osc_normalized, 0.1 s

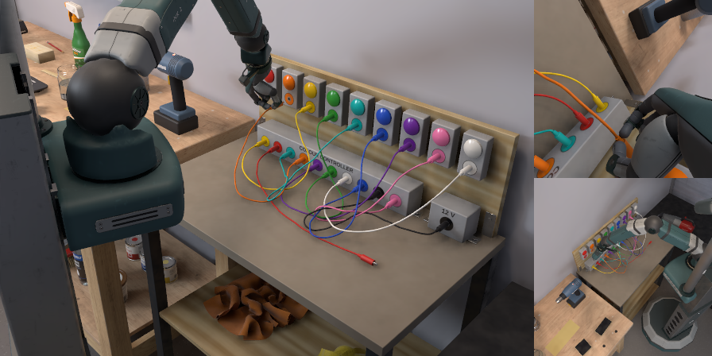R 544 463 1012, 54 -25 -80, -17 90 -40, 2, tips 18 34 107, 19 57 108, 6 45 63. Base. Camera -62 -852 1656, 35 79 -51, 91 -41 -1

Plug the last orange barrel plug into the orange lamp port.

[0.008, -0.003, 0.003, 0.000, 0.000, 0.000, 1.00, 0.000, 0.000, 0.000, 0.000, 0.000, 0.000, 0.000, 0.000, 0.000, 0.000, 0.000, 0.000]
